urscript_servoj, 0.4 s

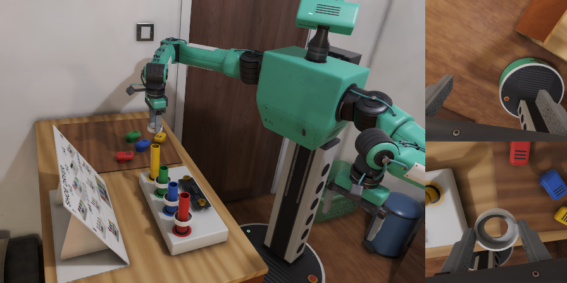R joints 76 77 -75 123 88 -94 64, 452 -388 204, -2 -1 -100, -32 -95 1, 57. L joints 59 73 -42 121 91 -110 45, 454 397 280, 0 1 -100, 0 -100 -1, 110. Torso joints 678. Base. Camera 1187 580 833, -65 -58 -49, -71 70 11
servoj([1.3234, 1.3393, -1.3064, 2.1393, 1.5406, -1.6373, 1.1168]) # right
rq_move(124) # right
servoj([1.0324, 1.2678, -0.7380, 2.1133, 1.5970, -1.9237, 0.7835]) # left
rq_move(0) # left
set_torso([0.678])
set_base([0.000, 0.000, 0.0000])

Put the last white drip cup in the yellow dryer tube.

servoj([1.4074, 1.0816, -1.2998, 2.0348, 1.5575, -1.7298, 1.2747]) # right
rq_move(137) # right
servoj([1.0360, 1.2679, -0.7359, 2.1134, 1.6007, -1.9270, 0.7846]) # left
set_torso([0.676])
set_base([0.000, 0.000, 0.0003])
